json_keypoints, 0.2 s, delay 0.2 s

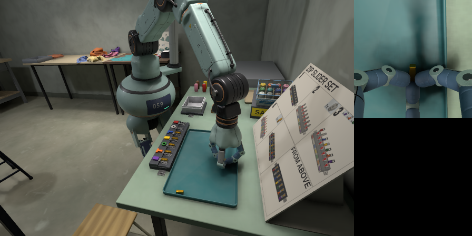R 570 -51 9, 0 -1 -100, 100 1 0, 5, tips 0 -13 132, 10 6 133, -5 3 133. Base. Camera 878 -403 433, -75 46 -48, 56 82 -8
{"arm": {"points": [569.9, -50.6, 128.6, 557.3, -51.3, 8.7, 581.9, -51.2, 8.6], "thumb": [0.0, -12.8, 132.4], "index": [10.5, 5.8, 132.7], "middle": [-5.4, 2.7, 132.7]}, "base": [0.0, 0.0, 0.000]}

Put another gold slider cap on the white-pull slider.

{"arm": {"points": [562.6, -50.2, 146.4, 552.4, -50.9, 26.4, 572.4, -49.8, 26.4], "thumb": [0.0, -9.7, 131.6], "index": [7.1, 4.2, 131.1], "middle": [-5.6, 3.1, 131.2]}, "base": [-0.1, 0.1, 0.000]}
